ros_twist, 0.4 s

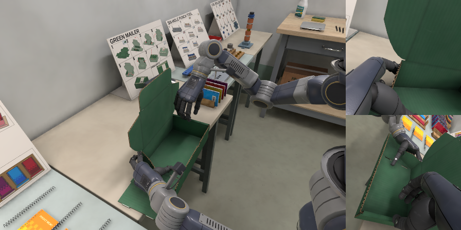R 500 -102 914, 0 -3 -100, 15 99 -3, 31, tips 15 24 124, 21 71 126, 4 70 126, -13 70 121, -28 72 109. L 536 96 823, 29 -83 -47, -95 -20 -24, 96, tips 21 13 123, 24 -106 124, 6 -106 125, -10 -40 66, -23 -38 60. Base. Camera 211 515 1402, 42 -69 -59, -86 -52 0

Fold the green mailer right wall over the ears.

right_twist: {linear: {x: -0.012, y: 0.085, z: -0.030}, angular: {x: 0.02, y: -0.01, z: -0.71}}
right_gripper: {position: 0.031}
right_thumb: {thumb_x: 0.000, thumb_y: 0.000, thumb_z: 0.000}
right_index: {index_x: 0.000, index_y: 0.000, index_z: 0.000}
right_middle: {middle_x: 0.000, middle_y: 0.000, middle_z: 0.000}
right_ring: {ring_x: 0.000, ring_y: 0.000, ring_z: 0.000}
right_little: {little_x: 0.000, little_y: 0.000, little_z: 0.000}
left_twist: {linear: {x: 0.000, y: 0.000, z: 0.000}, angular: {x: 0.00, y: 0.00, z: 0.00}}
left_gripper: {position: 0.096}
left_thumb: {thumb_x: -0.002, thumb_y: -0.001, thumb_z: -0.001}
left_index: {index_x: 0.001, index_y: -0.003, index_z: 0.000}
left_middle: {middle_x: 0.000, middle_y: 0.000, middle_z: 0.000}
left_ring: {ring_x: 0.000, ring_y: 0.000, ring_z: 0.000}
left_little: {little_x: 0.000, little_y: 0.000, little_z: 0.000}
cmd_vel: {linear: {x: 0.000, y: 0.000}, angular: {z: 0.000}}
